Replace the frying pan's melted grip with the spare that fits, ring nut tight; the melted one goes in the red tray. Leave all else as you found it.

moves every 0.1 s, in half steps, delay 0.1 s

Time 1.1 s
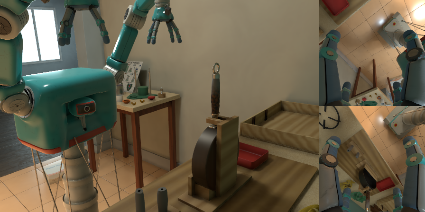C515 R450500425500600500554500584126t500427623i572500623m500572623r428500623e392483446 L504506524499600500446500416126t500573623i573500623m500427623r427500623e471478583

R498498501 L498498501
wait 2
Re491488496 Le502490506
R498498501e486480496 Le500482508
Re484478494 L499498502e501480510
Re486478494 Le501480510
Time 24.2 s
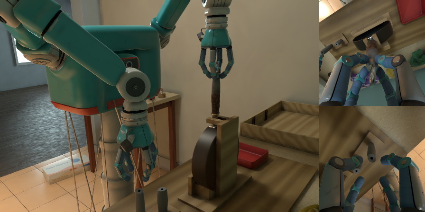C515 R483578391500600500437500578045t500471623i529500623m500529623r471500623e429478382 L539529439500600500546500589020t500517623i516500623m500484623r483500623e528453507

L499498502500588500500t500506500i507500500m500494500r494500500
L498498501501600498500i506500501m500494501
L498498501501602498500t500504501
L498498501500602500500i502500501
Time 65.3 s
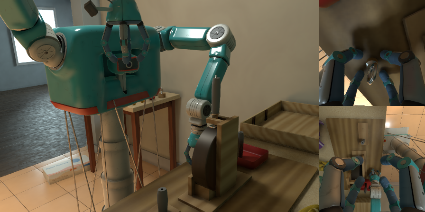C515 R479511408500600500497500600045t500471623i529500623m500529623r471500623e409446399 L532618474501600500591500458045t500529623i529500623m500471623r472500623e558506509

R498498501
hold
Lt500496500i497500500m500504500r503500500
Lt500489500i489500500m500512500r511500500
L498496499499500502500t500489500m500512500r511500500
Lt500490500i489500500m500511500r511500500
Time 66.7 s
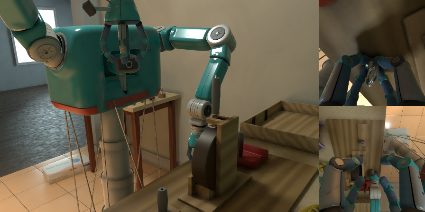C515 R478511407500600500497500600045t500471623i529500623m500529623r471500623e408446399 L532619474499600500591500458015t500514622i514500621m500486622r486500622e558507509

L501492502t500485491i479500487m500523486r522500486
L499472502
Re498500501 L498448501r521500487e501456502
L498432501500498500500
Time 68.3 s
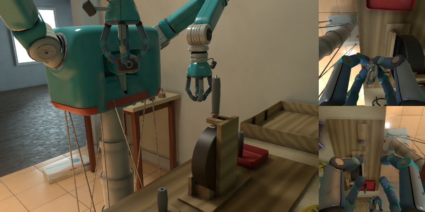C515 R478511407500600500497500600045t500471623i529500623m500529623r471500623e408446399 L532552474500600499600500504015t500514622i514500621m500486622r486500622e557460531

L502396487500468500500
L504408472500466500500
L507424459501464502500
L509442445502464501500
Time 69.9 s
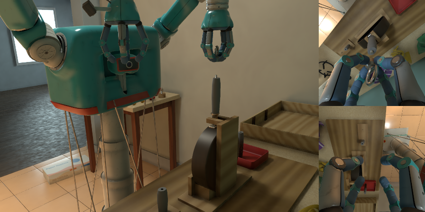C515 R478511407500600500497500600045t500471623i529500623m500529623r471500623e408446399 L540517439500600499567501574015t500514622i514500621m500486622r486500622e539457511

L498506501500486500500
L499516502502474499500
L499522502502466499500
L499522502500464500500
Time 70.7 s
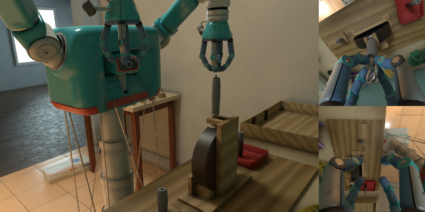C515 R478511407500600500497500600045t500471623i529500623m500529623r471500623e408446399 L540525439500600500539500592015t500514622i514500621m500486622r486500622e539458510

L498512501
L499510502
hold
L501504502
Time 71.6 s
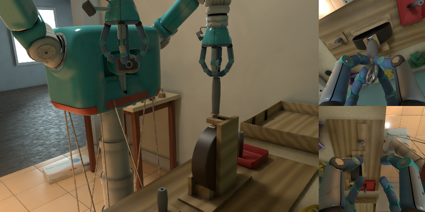C515 R478511407500600500497500600045t500471623i529500623m500529623r471500623e408446399 L540528439500600500539500592015t500514622i514500621m500486622r486500621e539459510

L501504502500600500500
L499504502502604499500i479501488r521501487
L499504502502606499500e515516500
L501504502500606500500i479501488r521501487
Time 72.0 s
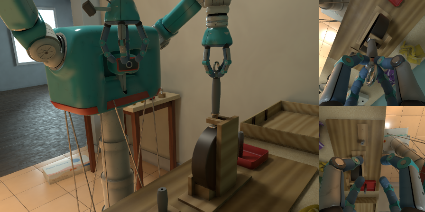C515 R478511407500600500497500600045t500471623i529500623m500529623r471500623e408446399 L540528439500600500588500547014t500514622i514500621m500486622r486500621e543462510

L499504502500604500500i479501488m499522487r521501487
L499504502502604499500i479501488m499522487r521501487
L501504502502604499500i480501488m499522487r521501487
L501504502502604499500i480501488m499522487r521501487
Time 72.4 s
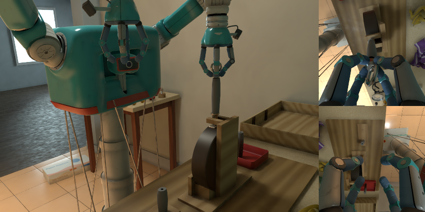C515 R478511407500600500497500600045t500471623i529500623m500529623r471500623e408446399 L540528439500600500596500471014t500514622i514500621m500486622r486500621e546466510

L501504502500606500500i480501488m499522487r521501487
L501504502500606500500i480501488m499522487r521501487
L501504502500604500500i479501488m499522487r521501487
L501502502502604499500i480501488m499522487r521501487
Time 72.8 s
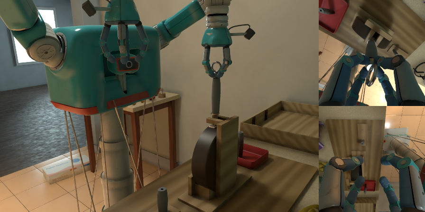C515 R478511407500600500497500600045t500471623i529500623m500529623r471500623e408446399 L540528439500600500547500412014t500514622i514500621m500486622r486500621e549470510

L501502502502604499500i479501488m499522487r521501487
L501502502500604500500i480501488m499522487r521501487e506512500
L501502502500604500500i479501488m499522487r521501487
L501502502500604500500i479501488r521501488
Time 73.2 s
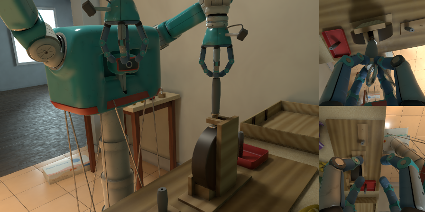C515 R478511407500600500497500600045t500471623i529500623m500529623r471500623e408446399 L540528439500600500472500404014t500514622i514500621m500486622r486500621e551473510

L501502502500604500500i479501487m499522487r521501487
L501502502500606500500i479501487m499522487r521501487
L501502502500606500500i480501488m499521488r521501487
L501502502500604500500i480501488m499521488r521501487
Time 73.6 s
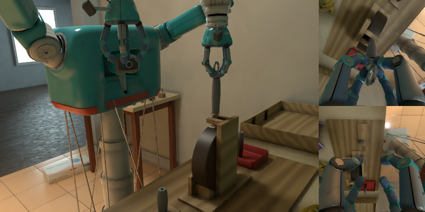C515 R478511407500600500497500600045t500471623i529500623m500529623r471500623e408446399 L540528439500600500412500452014t500514622i514500622m500486622r486500621e552477510

L501502502500604500500i480502488m499521488r521502488
L501502502500604500500i480502488m499521488r521502488
L501502502499604498500i480502488m499521488r521502487
L501502502500604500500i480502488m499521488r521502487
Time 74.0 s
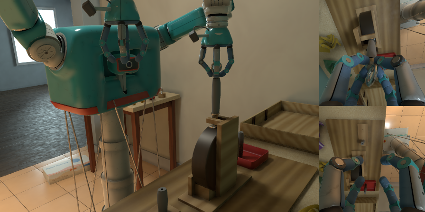C515 R478511407500600500497500600045t500471623i529500623m500529623r471500623e408446399 L540528439500600500404500527014t500514622i514500622m500486622r486500622e554480509

L500502500502604499500i480502488m499521488r521502487
L500502500502604499500i480502488m499521488r521502487e499506498
L498502501500606500500i480502488m499521488r521502487
L499502502500598500500i480502488m499521488r521502487
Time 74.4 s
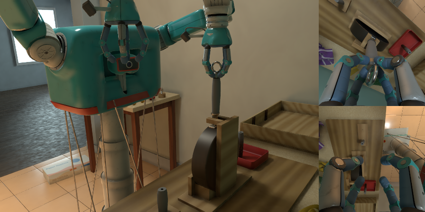C515 R478511407500600500497500600045t500471623i529500623m500529623r471500623e408446399 L540528439500600500450500587014t500514622i514500622m500486622r486500622e554482509

L499502502500562500500i480502488m499521488r521502487
Li480502488m499521488r521502487
Li480502488m499521488r521502487
Li480502488m499521488r521502487
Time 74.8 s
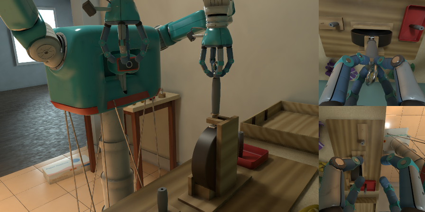C515 R478511407500600500497500600045t500471623i529500623m500529623r471500623e408446399 L540528439500600500494500600014t500514622i514500621m500486622r486500622e554483509

Lt500488493i484501491m499516491r516501491
L499500502502498499500t500496498i494500498m500506498r506500498
L499498502502494499500t500501500i501500500m500499500r499500500
L499498502500482500500t500502500i502500500m500498500r498500500
L499498502500464500500t500503500i503500500m500497500r497500500
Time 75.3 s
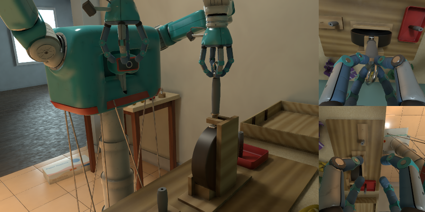C515 R478511407500600500497500600045t500471623i529500623m500529623r471500623e408446399 L540528439500600500490500600018t500515622i516500622m500484623r484500622e554483509

L499498502500434500500t500504500i504500500m500497500r497500500
L498498501500408500500t500506500i507500500m500494500r494500500
L500498500500396500500t500506501i506500501m500494500r494500501
L500496500500394500500
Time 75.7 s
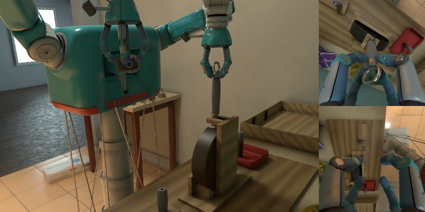C515 R478511407500600500497500600045t500471623i529500623m500529623r471500623e408446399 L540529439500600501440500580028t500520622i521500622m500479623r480500622e554482509

L499496502500394500500r497500501
L499496502500394500500t500501500
L499498502500394500500t500501500
L498498501499394498500e495484504
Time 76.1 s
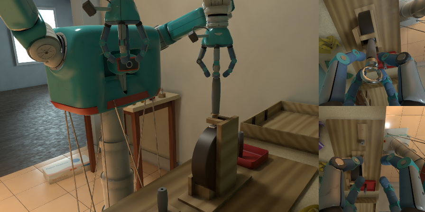C515 R478511407500600500497500600045t500471623i529500623m500529623r471500623e408446399 L540528439500600501401500511034t500523623i524500623m500476623r477500623e553480509

L498496501499394498500
L499496502498392501500
L499498502498392501500
L499498502500394500500
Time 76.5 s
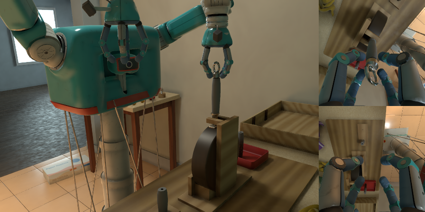C515 R478511407500600500497500600045t500471623i529500623m500529623r471500623e408446399 L540529439500600500424500436035t500524623i524500623m500476623r476500623e553477510

L498496501500394500500e490480501
L498496501500394500500
L500496500500394500500
L501498502500394500500
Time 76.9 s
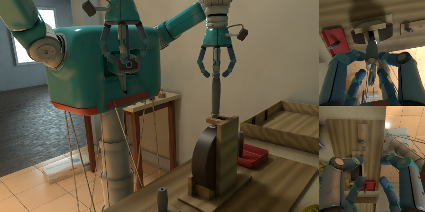C515 R478511407500600500497500600045t500471623i529500623m500529623r471500623e408446399 L540528439500600500494500400035t500524623i524500623m500476623r476500623e551473510

L498498501500394500500
L498498501500394500500
L498496501499394498500
L499496502499392498500
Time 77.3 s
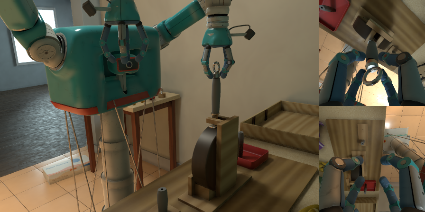C515 R478511407500600500497500600045t500471623i529500623m500529623r471500623e408446399 L540529439500600500568500426035t500524623i524500623m500476623r476500623e549470510

L499498502500392500500e484476501
L498498501500394500500
L498496501500394500500
L499498502498394501500
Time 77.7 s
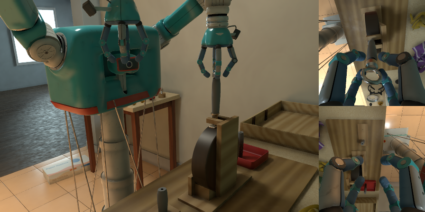C515 R478511407500600500497500600045t500471623i529500623m500529623r471500623e408446399 L540529439500600501600500499035t500524623i524500623m500476623r476500623e546465510

L499498502498394501500
L499496502500402500500
L498496501500438500500
L498496501500478500500
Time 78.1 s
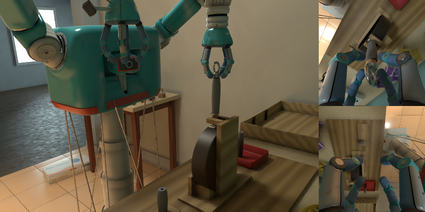C515 R478511407500600500497500600045t500471623i529500623m500529623r471500623e408446399 L540528439500600500575500566035t500524623i524500623m500476623r476500623e542461510

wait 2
L498498501
hold
L496498501
hold
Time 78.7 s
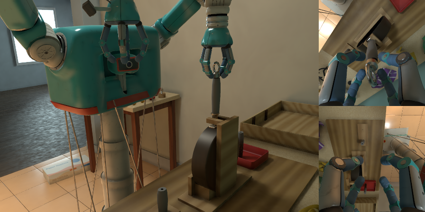C515 R478511407500600500497500600045t500471623i529500623m500529623r471500623e408446399 L540529439500600500572500569035t500524623i524500623m500476623r476500623e542461510

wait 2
L500498500500502500500t500496500i495500500m500507500r505500500
L499498498499504498500m500510500
L500498500499506498500t500496500m500504500r505500500
L498498501500506500500t500496500i495500500m500505500r506500500
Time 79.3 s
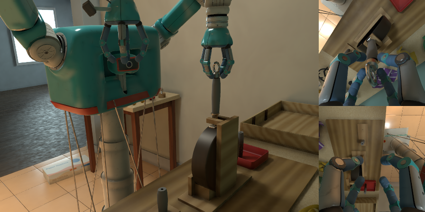C515 R478511407500600500497500600045t500471623i529500623m500529623r471500623e408446399 L540529439500600500573500568028t500521623i521500623m500480623r479500623e542461510

L499498502500508500500t500496500i495500500
L499498502500514500500t500496500
L498496501500530500500t500497499i495500498m500505498r506500497
L500496500500548500500t500492496i486500493m500514493r514500492
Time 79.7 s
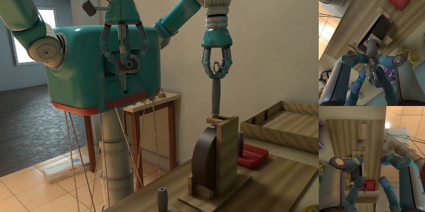C515 R478511407500600500497500600045t500471623i529500623m500529623r471500623e408446399 L539529439500600500578500563019t500517623i516500623m500484623r484500624e542461510

L499498502500574500500t500487492i479500487m500521488r521500487
L499496502500594500500i480500489m500519489r520500489
L499496502500602500500t500487493i480500488m500519488r521500488
L499496502499604498500t500486492i478500486m500522486r523500486
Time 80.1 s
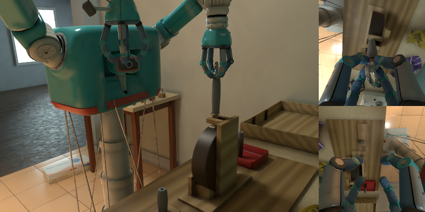C515 R478511407500600500497500600045t500471623i529500623m500529623r471500623e408446399 L539529439500600500599500514015t500515622i515500622m500486622r486500622e545464510

L499496502499604498500t500485491i477500485m500523485r524500485
L498496501502604499500
L500494500502604499500
L498494501500604500500i476500485e508514500
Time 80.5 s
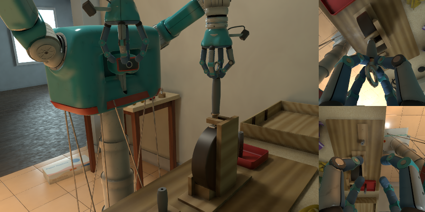C515 R478511407500600500497500600045t500471623i529500623m500529623r471500623e408446399 L539529439500600500580500440015t500515622i514500622m500487622r486500622e548469510

L499496502500604500500
L499494502500604500500
L498494501500604500500t500484491i476500484m500524484r525500484
L498494501500604500500
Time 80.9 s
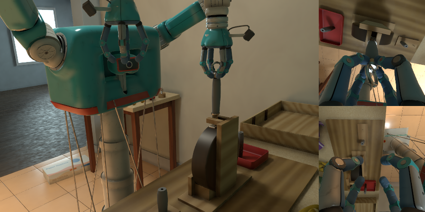C515 R478511407500600500497500600045t500471623i529500623m500529623r471500623e408446399 L540529439500600501514501401015t500515622i514500622m500487622r486500622e550472510

L498494501500606500500
L498494501500606500500e504508501
L496494501500604500500
L498494501500604500500t500485491m500523485r524500485
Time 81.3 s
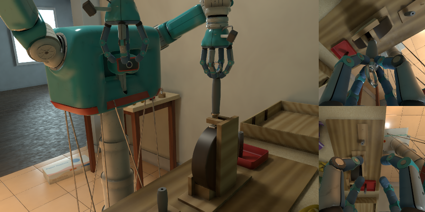C515 R478511407500600500497500600045t500471623i529500623m500529623r471500623e408446399 L540529439500600500439500421015t500515622i514500622m500487622r486500622e552475510

L498494501500604500500
L497494503500604500500
L497494503500604500500i477500485
L499494502500604500500
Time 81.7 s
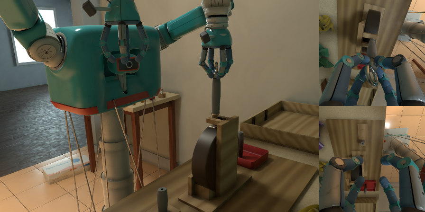C515 R478511407500600500497500600045t500471623i529500623m500529623r471500623e408446399 L540529439500600501401500488015t500515622i514500622m500487622r486500622e553479509

L499494502500604500500
L496494501500604500500
L496494501500604500500
L497494503500604500500
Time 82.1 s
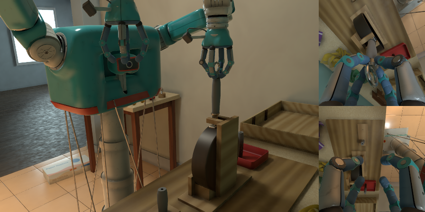C515 R478511407500600500497500600045t500471623i529500623m500529623r471500623e408446399 L540529439500600501421500562015t500515622i514500622m500487622r486500622e554482509

L499494502500606500500
L499494502500598500500
L499494502500560500500
hold
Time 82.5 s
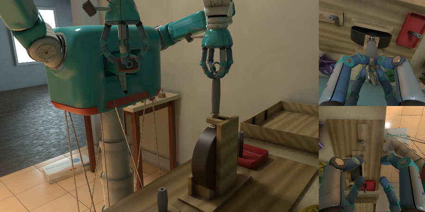C515 R478511407500600500497500600045t500471623i529500623m500529623r471500623e408446399 L540529439500600500487500599015t500515622i514500622m500487622r486500622e554484508

hold
hold
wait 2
L497490503
Le497486505
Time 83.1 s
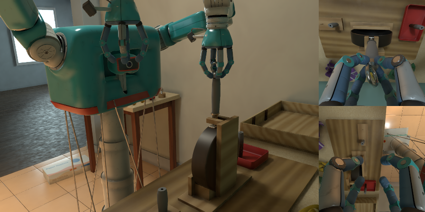C515 R478511407500600500497500600045t500471623i529500623m500529623r471500623e408446399 L540529439500600501495499600015t500515622i514500622m500487622r486500622e554484508

hold
Li477501485r523501485
hold
Lt500488494i481501489m500518489r519501489
Lt500495498i492500497m500507497r508500497
L499494502499494498500t500501500i501500500m500499500r499500500
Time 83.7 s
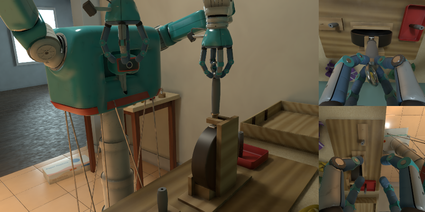C515 R478511407500600500497500600045t500471623i529500623m500529623r471500623e408446399 L540529439500600500495499600015t500515622i515500622m500486622r486500622e554483509

L499494502499482498500t500502500i502500500m500498500r498500500
L499494502500468500500t500503499i503500499m500497499r497500499
L499498502500438500500t500504499i503500499m500497499r496500499
L498498501498410501500t500506500i506500500m500493500r492500500
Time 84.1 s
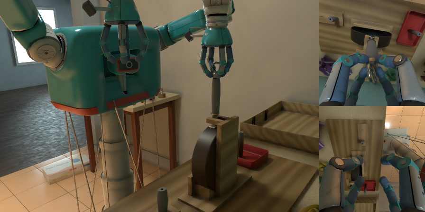C515 R478511407500600500497500600045t500471623i529500623m500529623r471500623e408446399 L540528439500600500476500597021t500518622i517500622m500483622r483500623e554482509

L498498501498398501500t500505501i506500501r493500501
L499498502500394500500m500495501
L499498502500394500500m500497501
L498498501500396500500t500501501
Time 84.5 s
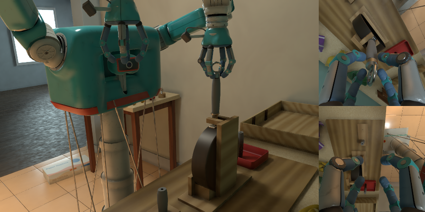C515 R478511407500600500497500600045t500471623i529500623m500529623r471500623e408446399 L540528439500600500415500552033t500523622i523500623m500477623r477500623e554480509

L498498501498396501500i501500500
L499498502498394501500
L499496502500394500500
L498496501500394500500
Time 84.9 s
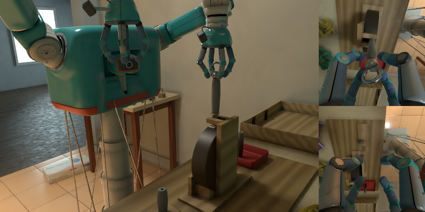C515 R478511407500600500497500600045t500471623i529500623m500529623r471500623e408446399 L540529439500600500403500476034t500524623i524500623m500476623r476500623e553478510

L498498501500394500500
L499498502498394501500
L499496502498396501500
L499496502500396500500e492480502
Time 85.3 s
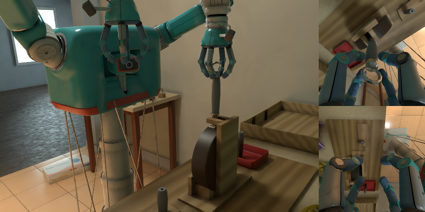C515 R478511407500600500497500600045t500471623i529500623m500529623r471500623e408446399 L540529439500600500450500413034t500524623i524500623m500476623r476500623e552476510

L498498501500394500500
L498496501500394500500
L501498502500394500500
L500496500498394501500
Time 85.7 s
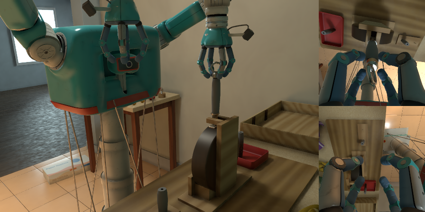C515 R478511407500600500497500600045t500471623i529500623m500529623r471500623e408446399 L540529439500600500528500404034t500524623i524500623m500476623r476500623e550472510

L498498501498396501500
L498496501500396500500
L499496502500394500500e483478499
L499498502500394500500
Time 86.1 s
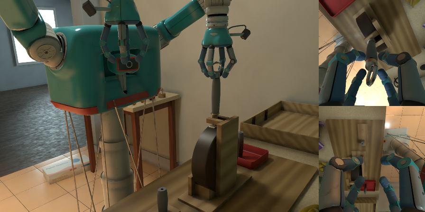C515 R478511407500600500497500600045t500471623i529500623m500529623r471500623e408446399 L540529439500600500588500453034t500524623i524500623m500476623r476500623e548468510

L499498502500394500500
L498496501500396500500
L498496501500396500500
L498498501498400501500
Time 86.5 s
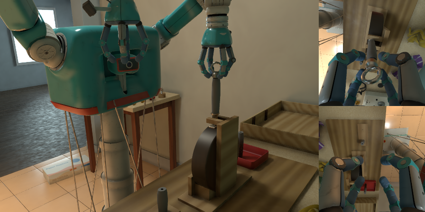C515 R478511407500600500497500600045t500471623i529500623m500529623r471500623e408446399 L540528439500600500595500531034t500524623i524500623m500476623r476500623e545464510

L499498502500434500500
L499498502500476500500
L498496501500496500500
hold
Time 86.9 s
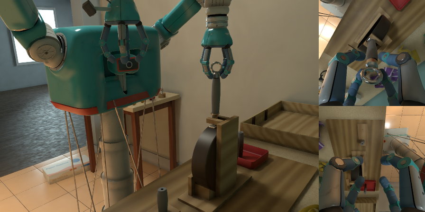C515 R478511407500600500497500600045t500471623i529500623m500529623r471500623e408446399 L540529439500600500576500565034t500524623i524500623m500476623r476500623e542462510

Lt500496500i497500500m500503500r503500500
L498498501500502500500t500495500i495500500m500505500r505500500
L498500501500504500500t500495500m500505500r505500500
L499500502500506500500t500495500i495500500m500505500r505500500
